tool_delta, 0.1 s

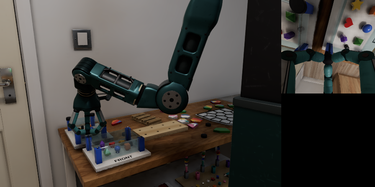R -194 303 723, -5 100 1, 25 2 -97, 18, tips 0 -18 136, 15 8 136, -15 9 136. Base. Camera 381, -1 22 98, 100 3 0

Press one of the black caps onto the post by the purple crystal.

R499500506499500501485t500507496i488493491m511493492 B500500500
